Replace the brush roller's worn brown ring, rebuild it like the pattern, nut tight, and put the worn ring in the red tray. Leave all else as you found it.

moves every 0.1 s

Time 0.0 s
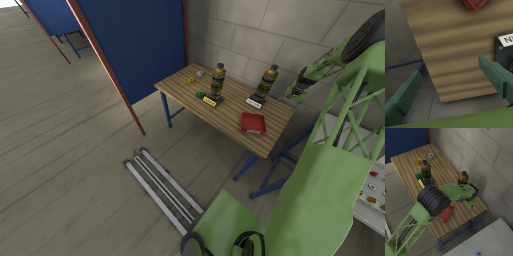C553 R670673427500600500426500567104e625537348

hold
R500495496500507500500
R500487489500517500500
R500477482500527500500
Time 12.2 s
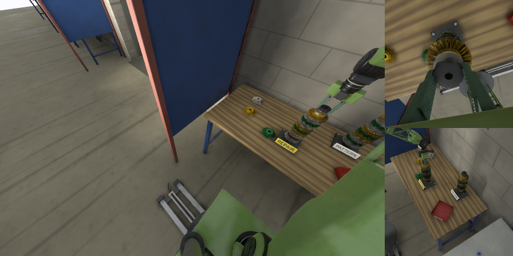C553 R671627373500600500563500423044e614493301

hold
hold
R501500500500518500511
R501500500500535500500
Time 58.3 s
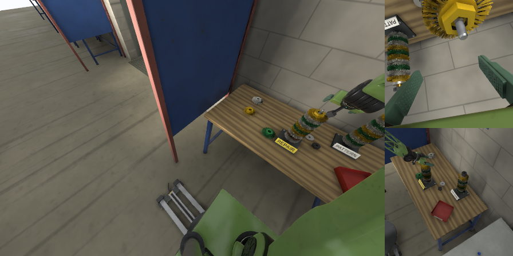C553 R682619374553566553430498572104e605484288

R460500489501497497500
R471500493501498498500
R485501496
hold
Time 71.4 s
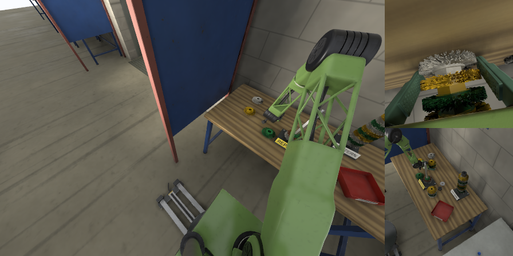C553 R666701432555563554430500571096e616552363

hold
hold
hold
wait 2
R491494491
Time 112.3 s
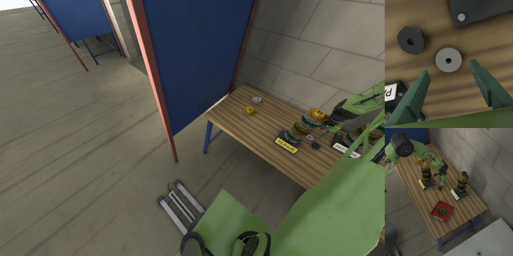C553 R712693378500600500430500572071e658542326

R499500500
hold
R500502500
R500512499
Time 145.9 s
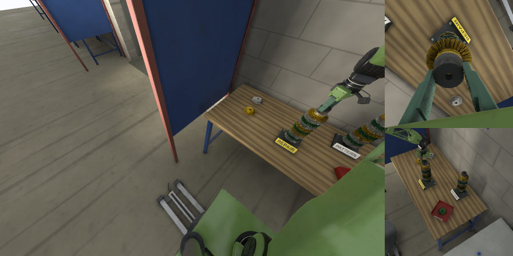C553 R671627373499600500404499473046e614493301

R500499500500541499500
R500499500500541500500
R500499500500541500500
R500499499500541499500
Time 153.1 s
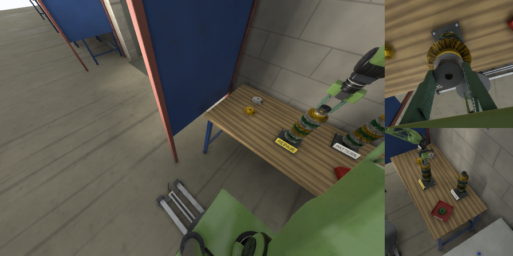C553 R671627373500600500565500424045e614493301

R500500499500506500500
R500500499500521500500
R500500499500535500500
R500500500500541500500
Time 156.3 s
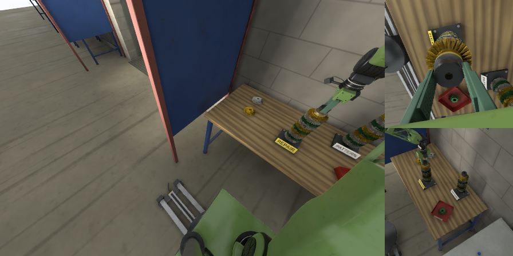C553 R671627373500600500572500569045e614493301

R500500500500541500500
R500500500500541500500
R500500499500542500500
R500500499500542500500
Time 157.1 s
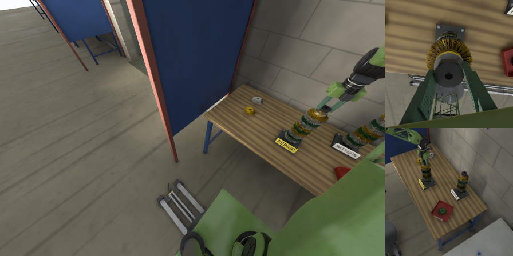C553 R671627373500600500591500458045e614493301

hold
hold
R500500500500500500500
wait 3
R500500499500483500510
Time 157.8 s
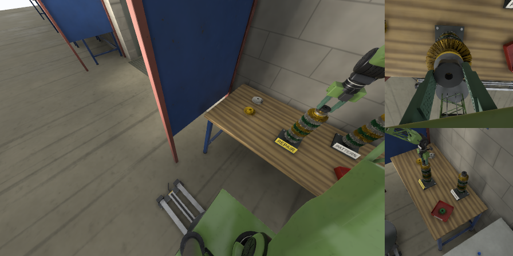C553 R671627373500600500589500454045e614493301

R500500499500465500500
R501500499500458500500
R500500500500458500500
R500500500500459500500
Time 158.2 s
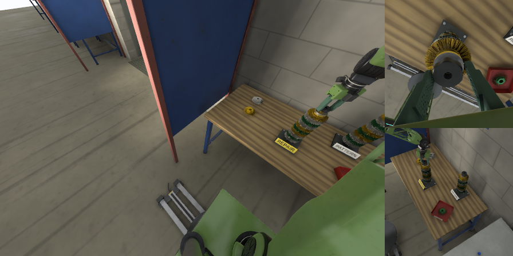C553 R671627373500600500600500509055e614493301

R500499500500459500500
R500500500500459500500
R500500500500459500500
R500500500500459500500
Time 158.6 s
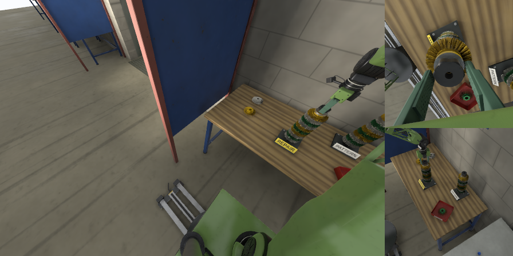C553 R671627373500600500576500565055e614493301

R500500500500459500500
R500500500500458500500
R500500500500458500500
R500500500500459500500
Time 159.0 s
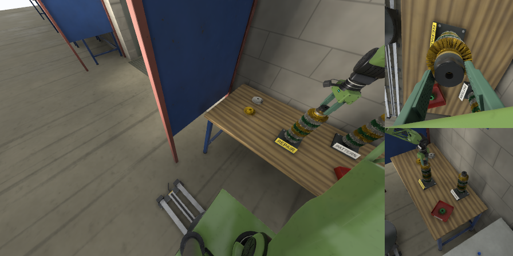C553 R671627373500600500523500597055e614493301

R500500500500459500500
R500500500500459500500
R500500500500459500500
R500500500500459500500
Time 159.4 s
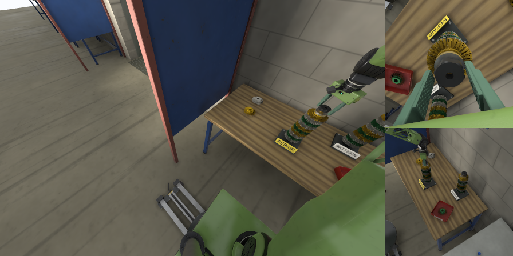C553 R671627373500600500462500593055e614493301

R500500500500459500500
R500500500500458500500
R500500500500458500500
R500500500500459500500
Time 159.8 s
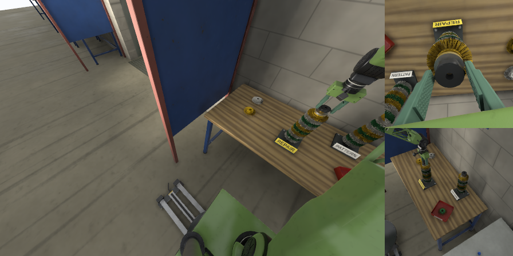C553 R671627373500600500415500553055e614493301

R500500500500459500500
R500500500500459500500
R500500500500459500500
R500500500500459500500
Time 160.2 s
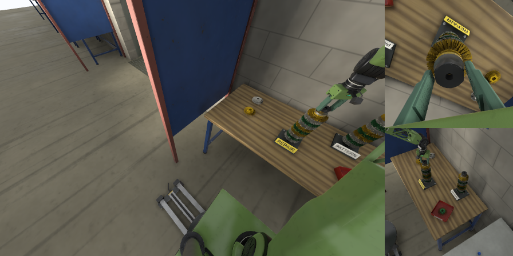C553 R671627373500600500400500494055e614493301

R500500500500459500500
R500500500500458500500
R500500500500458500500
R500500500500459500500
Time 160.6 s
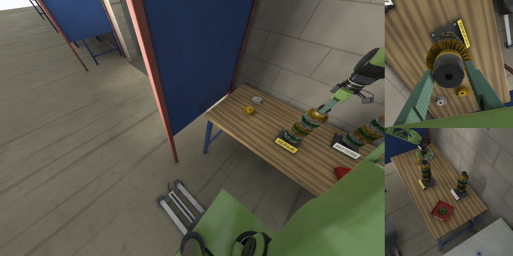C553 R671627373500600500423500436055e614493301

R500500500500459500500
R500500500500459500500
R500500500500459499500
R500500500500459499500
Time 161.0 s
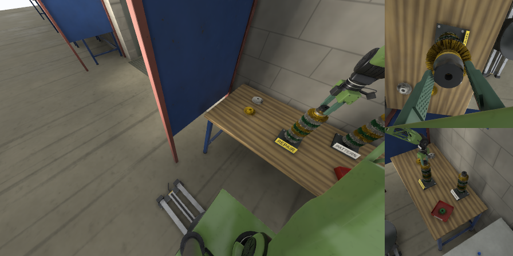C553 R671627373500600500475500403055e614493301

R500500500500459500500
R500500500500458500500
R500500500500458500500
R499500500500459500500
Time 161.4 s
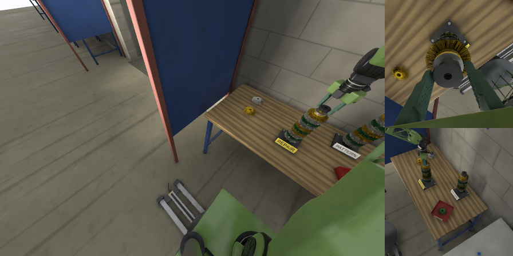C553 R671627373500600500536500407055e614493301

R500500500500464500500
R500500500500480500500
R500500500500494500479
hold
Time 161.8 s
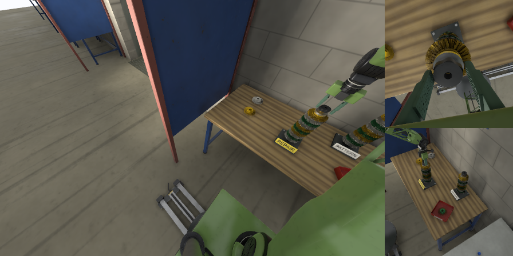C553 R671627373500600500565500424053e614493301

R500500500
hold
hold
hold
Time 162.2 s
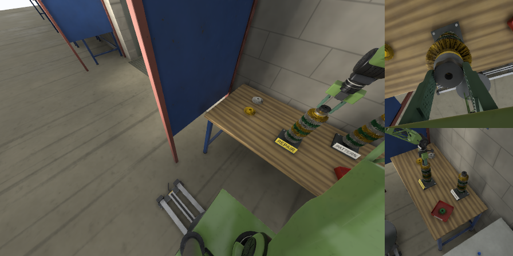C553 R671627373500600500565500424046e614493301

R501499499500505500500
R501499499500521500500
R501499499500535500500
R501499500500541500500
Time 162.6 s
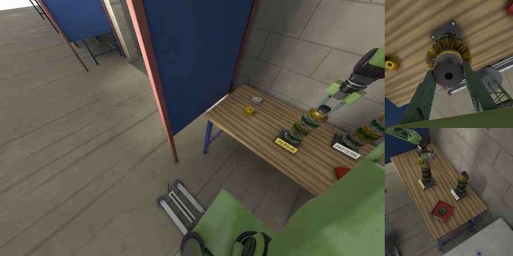C553 R671627373500600500542500409046e614493301

R501499499500542500500
R501499499500543500500
R501499499500543500500
R501499499500542500500
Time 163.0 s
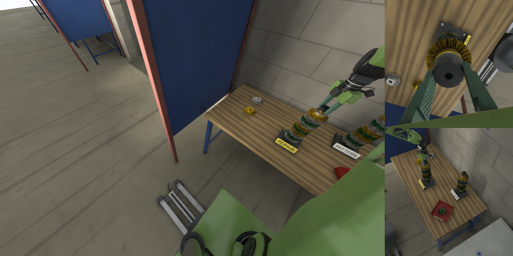C553 R671627373500600500481500402046e614493301

R501499499500542500500
R501499499500542500500
R501499499500542500500
R501499499500543500500
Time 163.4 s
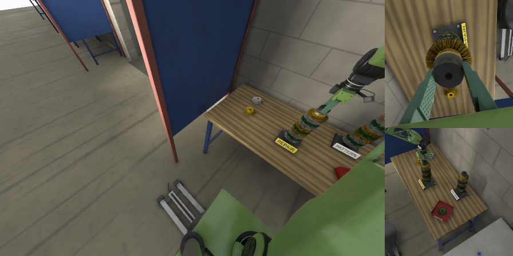C553 R671627373500600500427500431046e614493301

R501499499500543500500
R501499499500542500500
R501498499500542500500
R501498499500542500500
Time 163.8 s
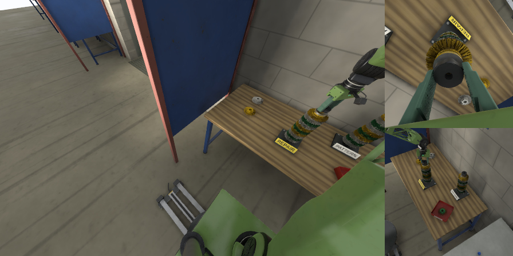C553 R671627373500600500401500487046e614493301

R501498499500542500500
R500498499500543500500
R500498499500543500500
R500498499500542500500
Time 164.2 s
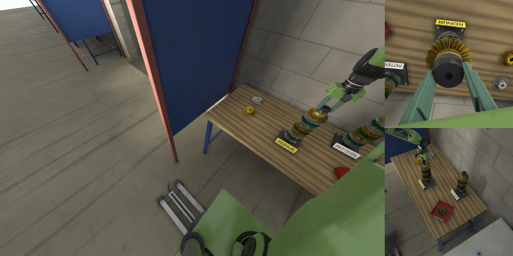C553 R671628373500600500412500548046e614493301

R500498499500542500500
R500498499500542500500
R500498499500543500500
R500498499500543500500
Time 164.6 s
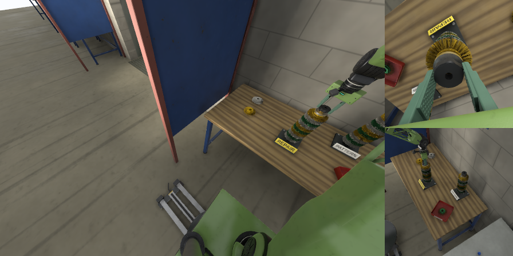C553 R671628373500600500456500590046e614493301

R500498499500542500500
R500498499500542500500
R500498499500542500500
R500498499500542500500
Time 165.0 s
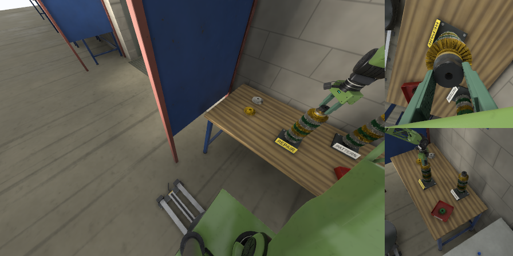C553 R671628373500600500517500599046e614493301

R500498499500543500500
R500498499500543500500
R500498499500542500500
R500498499500542500500
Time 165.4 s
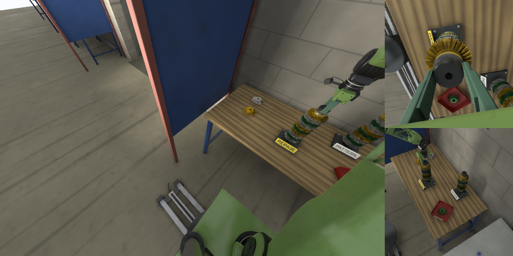C553 R671628373500600500571500570046e615493301

R500498499500543500500
R500498499500543500500
R500498499500543500500
R500498500500543500500
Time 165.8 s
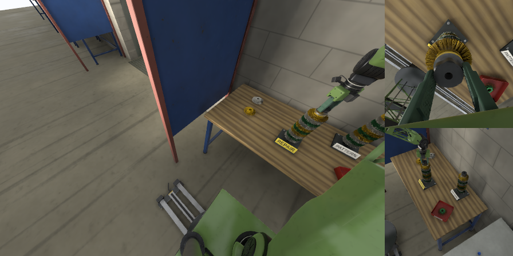C553 R671628373500600500599500515046e614493301

R500498500500543500500
R501498500499542500500
R501498500499534500500
R501498500500519500500
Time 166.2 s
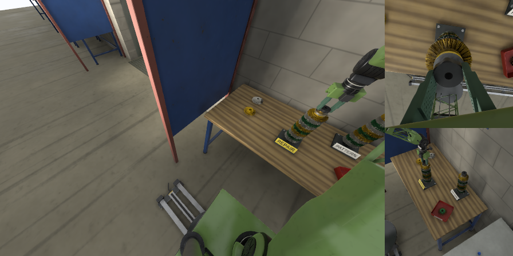C553 R671628373500600500591500459043e615493301

hold
hold
R500500500500500500500
hold
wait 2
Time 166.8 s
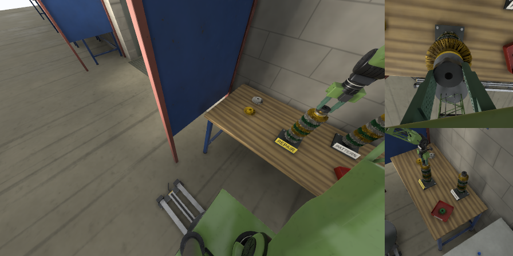C553 R671628373500600500590500456043e615493301

R500500500500500500519
hold
hold
hold
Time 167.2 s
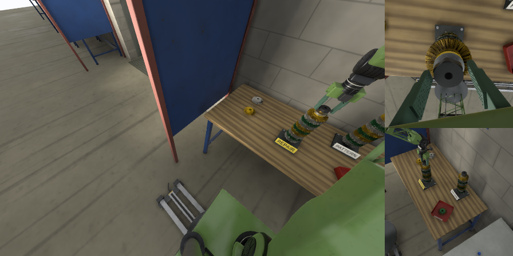C553 R671628373500600500590500455063e614493301

R500500500500500500518
R500492500500501500500
R501480500500502500500
R501468499
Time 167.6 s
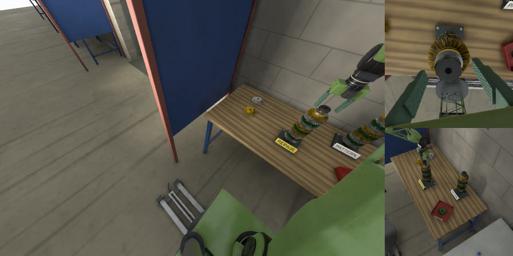C553 R671622373500600500589500454081e613492300

R500462500
R500459500
R500460500
R500467500
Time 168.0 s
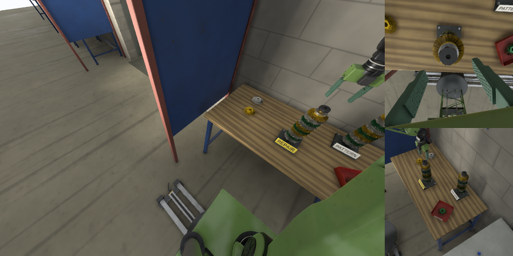C553 R671605373500600500589500454081e608487294

R500475501
R500486500
hold
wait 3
R500500501
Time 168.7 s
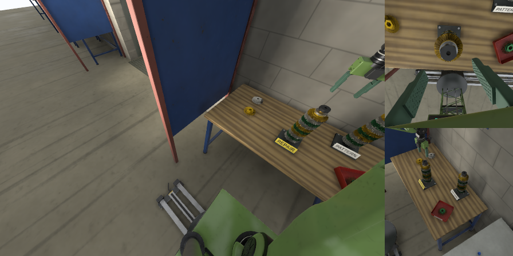C553 R671600373500600500589500454081e607485291

R500501501
hold
hold
hold
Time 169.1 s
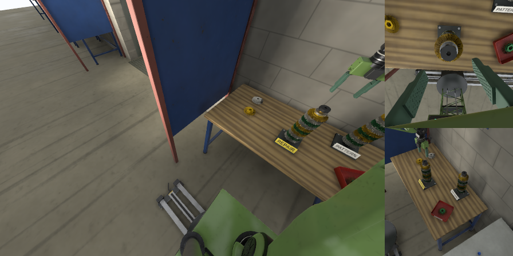C553 R671600373500600500589500454081e607486292

hold
hold
hold
hold
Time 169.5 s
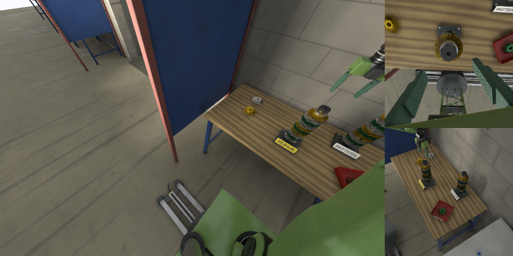C553 R671600373500600500589500454081e607486292

hold
hold
hold
hold
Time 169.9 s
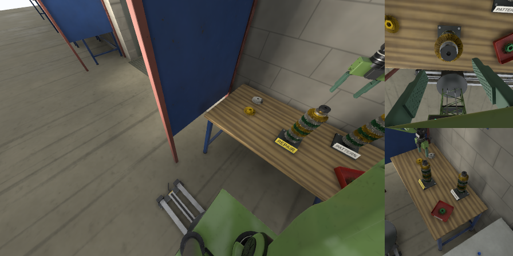C553 R671600373500600500589500454081e607486292

done
